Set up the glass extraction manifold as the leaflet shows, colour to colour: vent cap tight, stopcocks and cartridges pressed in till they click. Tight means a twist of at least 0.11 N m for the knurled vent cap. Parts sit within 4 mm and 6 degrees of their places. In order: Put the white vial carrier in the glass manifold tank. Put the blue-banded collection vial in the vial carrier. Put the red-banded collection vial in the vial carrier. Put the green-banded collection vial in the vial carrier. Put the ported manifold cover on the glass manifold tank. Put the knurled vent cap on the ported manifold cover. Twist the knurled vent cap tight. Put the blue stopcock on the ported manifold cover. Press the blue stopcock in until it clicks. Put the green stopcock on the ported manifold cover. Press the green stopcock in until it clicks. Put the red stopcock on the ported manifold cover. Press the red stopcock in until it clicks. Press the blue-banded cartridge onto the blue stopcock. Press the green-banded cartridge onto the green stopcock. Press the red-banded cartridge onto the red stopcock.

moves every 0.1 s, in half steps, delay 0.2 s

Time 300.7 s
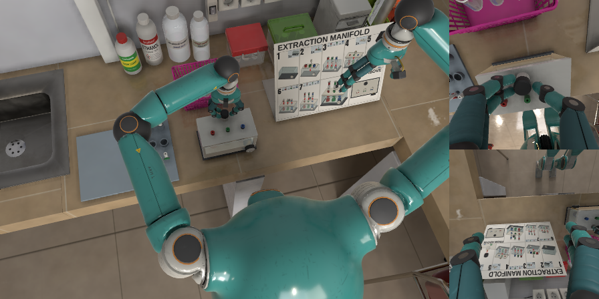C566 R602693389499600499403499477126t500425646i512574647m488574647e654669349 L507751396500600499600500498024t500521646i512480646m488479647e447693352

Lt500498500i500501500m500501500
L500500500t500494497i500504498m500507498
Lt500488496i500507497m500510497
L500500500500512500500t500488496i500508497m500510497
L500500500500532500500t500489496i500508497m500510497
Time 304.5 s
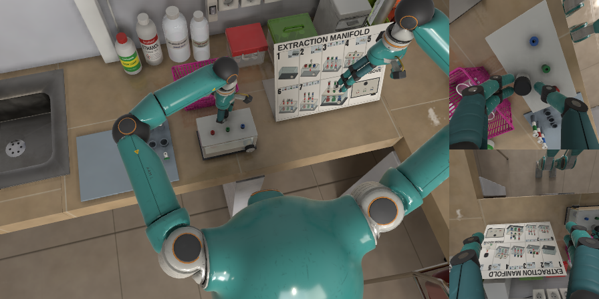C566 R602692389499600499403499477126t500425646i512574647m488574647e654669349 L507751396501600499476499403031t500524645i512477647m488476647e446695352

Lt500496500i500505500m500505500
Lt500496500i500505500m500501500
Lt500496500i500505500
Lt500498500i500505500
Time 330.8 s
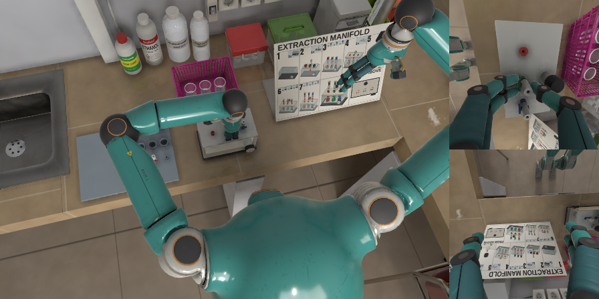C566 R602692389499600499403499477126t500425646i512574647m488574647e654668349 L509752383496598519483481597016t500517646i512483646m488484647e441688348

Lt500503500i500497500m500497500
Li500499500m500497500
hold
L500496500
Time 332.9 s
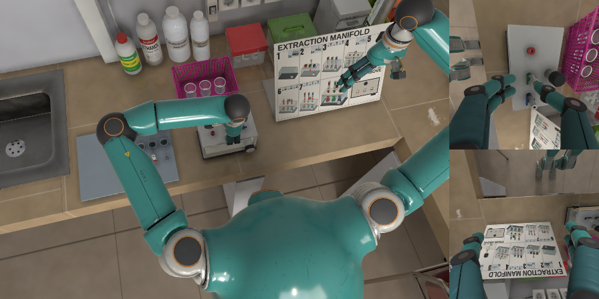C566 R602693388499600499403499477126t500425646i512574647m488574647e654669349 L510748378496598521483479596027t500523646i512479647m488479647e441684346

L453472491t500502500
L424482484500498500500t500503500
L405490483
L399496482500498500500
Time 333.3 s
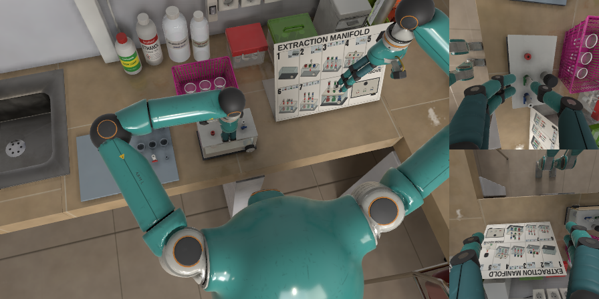C566 R602692389499600499403499477126t500425646i512574647m488574647e654669349 L505742378496598519483481597023t500519645i512479647m488479647e436682343

L397500481500498500500
L398502479500496500500
L395506480e441500411
L397510481500498500500e449498409
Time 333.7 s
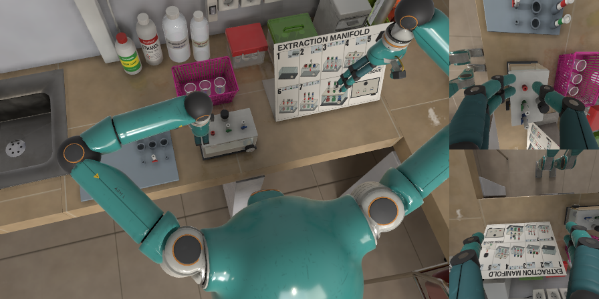C566 R602692389499600499403499477126t500425646i512574647m488574647e654669349 L484741374496598520481480596025t500521646i512479647m488479647e420683328

L401522481500498500500
L406538481502498501500
L417560485
L431576488500498500500
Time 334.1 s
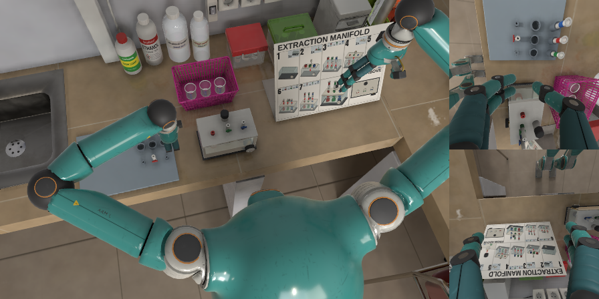C566 R602692389499600499403499477126t500425646i512574647m488574647e654668349 L462743370496598520479480596025t500522646i512479647m488479647e408683308

L452588492
L471590496
L486578497
L496558500
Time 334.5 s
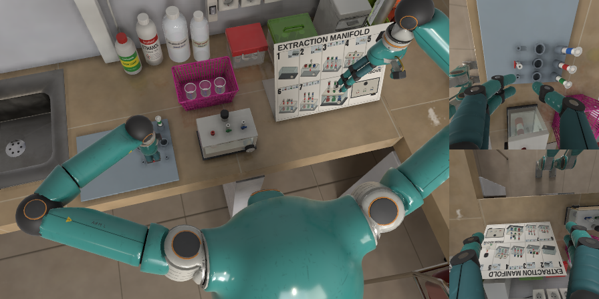C566 R602692389499600499403499477126t500425646i512574647m488574647e654668349 L447758367496598520478479595025t500522646i512479647m488479647e404688297

L500532500
hold
hold
hold
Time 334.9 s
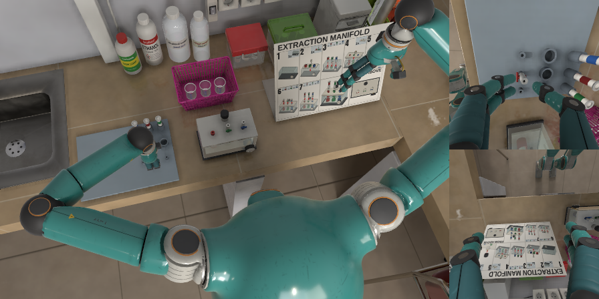C566 R602692389499600499403499477126t500425646i512574647m488574647e654668349 L445771367496598520478479595025t500522646i512479647m488479647e403693298

L500516500502498501500e502500505
L500532500502496501500
L500536500
L497530501
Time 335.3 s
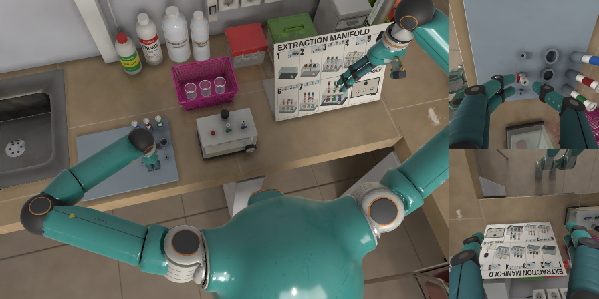C566 R602693389499600499403499477126t500425646i512574647m488574647e654668349 L445774367495598521478478595025t500522646i512479647m488479647e403692299

L497520501
hold
hold
Lt500496500i500504500m500505500
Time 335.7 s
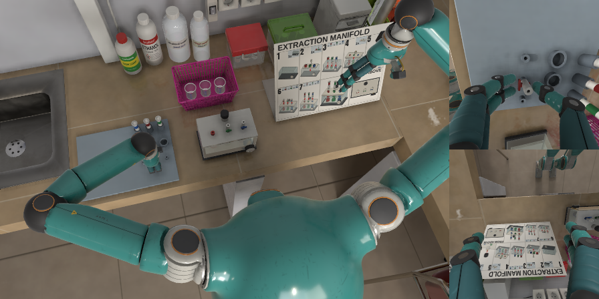C566 R602692389499600499403499477126t500425646i512574647m488574647e654669349 L445779367495598521477478595025t500522646i512479647m488479647e403695300

Lt500495500i500505500m500506500
Lt500495500i500505500m500506500
Lt500495500i500505500m500506499
Lt500498499i500501499m500503499
Lt500495498i500503499m500504498
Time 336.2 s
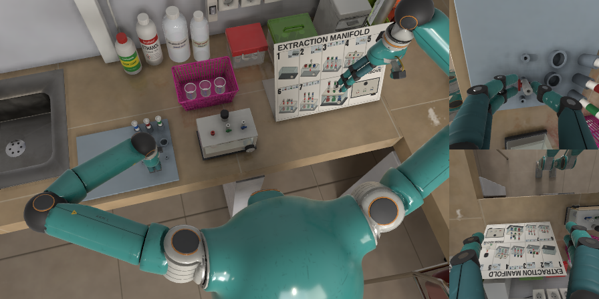C566 R602692389499600499403499477126t500425646i512574647m488574647e654669349 L445779367495598521477478595018t500518646i512483647m488483647e403695300

Lt500493497i500505498m500506498
hold
hold
L501474498t500493498
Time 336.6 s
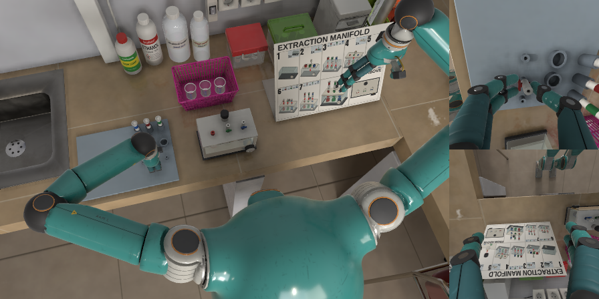C566 R602693389499600499403499477126t500425646i512574647m488574647e654669349 L445779367495598521477478595016t500517646i512483647m488484647e403695300

L503444499
L506416501
L512402502
L527398508
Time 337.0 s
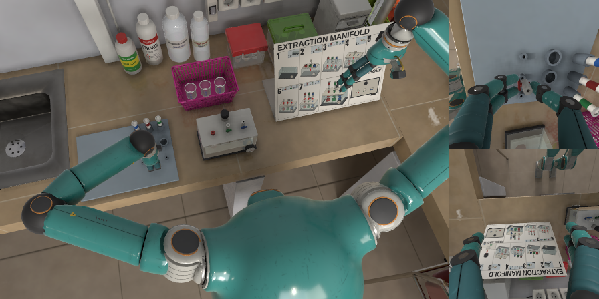C566 R602692389499600499403499477126t500425646i512574647m488574647e654669349 L445773367495598521477478595016t500517645i512483647m488484647e403693299

L543404512497500501500e513470530
L567424518e522476557
L585444523496500500500e531484578
L598470525e539494592
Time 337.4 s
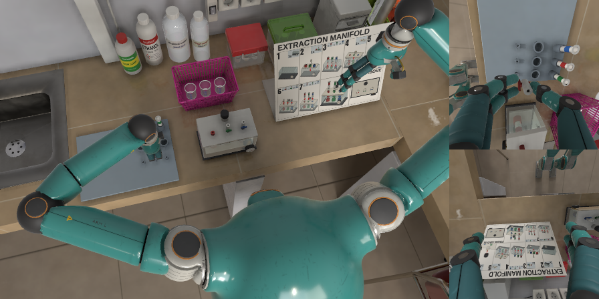C566 R602692388499600499403499477126t500425646i512574647m488574647e654668349 L451752368495598521477479595016t500517646i512483647m488484647e405686300

L605484529498502499500e552498598
L607498528496502498500e559502598
L607502528e568500593
L601502527498502499500
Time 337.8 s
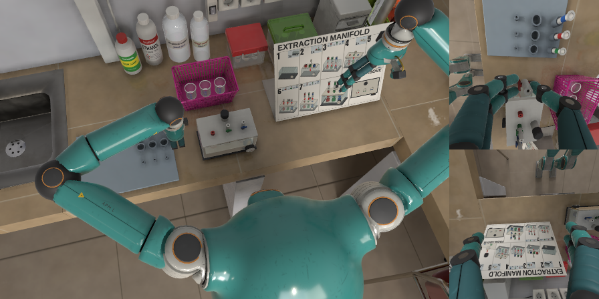C566 R602692389499600499403499477126t500425646i512574647m488574647e654669349 L471744374495598519477481596016t500517646i512483647m488484647e413684319

L591508524498502499500
L564516516498500499500
L534518509
L512514504
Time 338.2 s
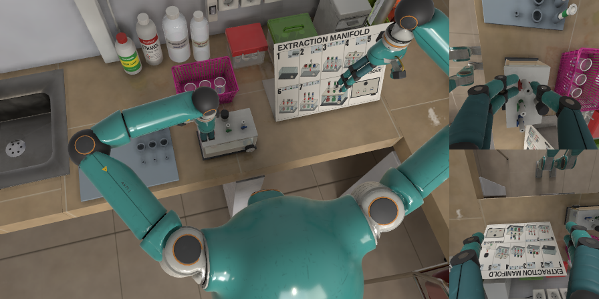C566 R602693389499600499403499477126t500425646i512574647m488574647e654669349 L493745379496599516479484596016t500517646i512483647m488484647e428685337

hold
hold
hold
L500508500500508500500
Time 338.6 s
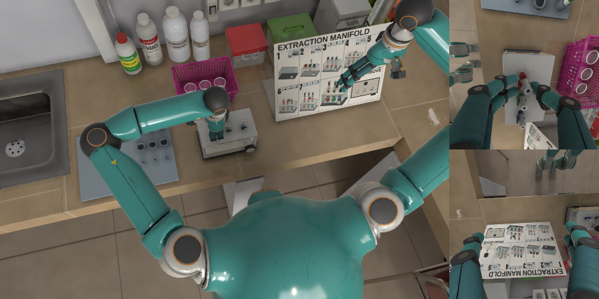C566 R602692389499600499403499477126t500425646i512574647m488574647e654669349 L497748380496599516478484596016t500517646i512483647m488484647e431686340

L498514499501512503500
L496512500501508503500
hold
L500500500
